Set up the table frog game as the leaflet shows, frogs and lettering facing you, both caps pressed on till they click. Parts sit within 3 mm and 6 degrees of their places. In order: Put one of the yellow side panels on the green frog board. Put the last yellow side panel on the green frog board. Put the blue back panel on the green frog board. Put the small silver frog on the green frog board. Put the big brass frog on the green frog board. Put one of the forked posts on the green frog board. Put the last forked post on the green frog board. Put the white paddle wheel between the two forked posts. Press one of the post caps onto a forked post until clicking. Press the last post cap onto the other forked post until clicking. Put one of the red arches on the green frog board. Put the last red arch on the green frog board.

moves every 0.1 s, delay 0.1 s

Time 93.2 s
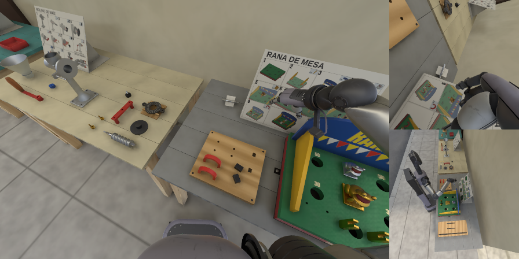C555 R575591336532589534426501567061t512489603i512589604m505537563r492533555e609565242

B507504503
hold
hold
hold
hold
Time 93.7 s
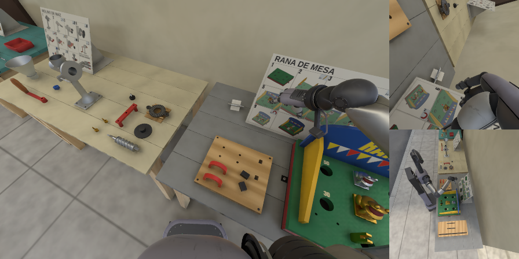C555 R575591336532589534426501567061t512489603i512589604m505537563r492533555e609565242

hold
hold
hold
R495499506500504500500t500513502i500492502
R489500514500509500500t500517502i500489502
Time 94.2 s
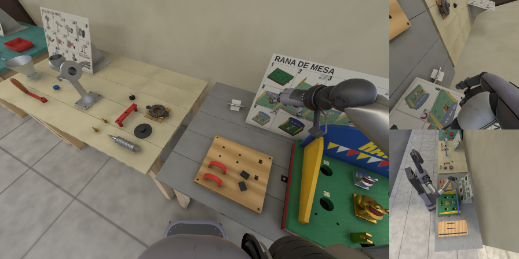C555 R575591336532589534426501567060t512490603i512589604m505537563r492533555e609565242

R483502524500515500500t500515501i500487501
R478505532500520500500t500507500i500491500
R475507536500523500500i500496500m500500499
R474509538500524501500t500502500i500499500
R474510539501525501500t500503500i500499500
